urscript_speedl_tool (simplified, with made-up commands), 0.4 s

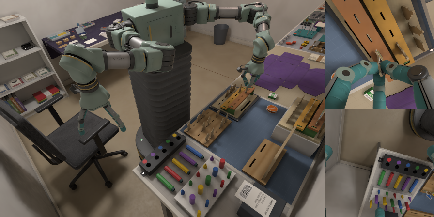R -249 473 457, 0 100 0, 85 0 53, 142, tips 0 -82 147, 71 41 147, -71 41 147. L 418 656 846, -6 100 3, -70 -7 71, 0, tips 0 9 146, 5 -4 145, -6 -4 145. Base. Camera 781, -6 68 73, 100 9 0

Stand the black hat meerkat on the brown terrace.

right: speedl(in_tool([0.000, 0.000, 0.000, 0.00, 0.00, 0.00]), a=5)
right: rq_move(0)
right: set_thumb([0.000, 0.000, 0.000])
right: set_index([0.000, 0.000, 0.000])
right: set_middle([0.000, 0.000, 0.000])
left: speedl(in_tool([0.001, -0.002, 0.013, 0.00, 0.00, 0.00]), a=5)
left: rq_move(251)
left: set_thumb([0.000, 0.000, 0.000])
left: set_index([0.000, 0.000, 0.000])
left: set_middle([0.000, 0.000, 0.000])
set_base([0.000, 0.000, 0.000])
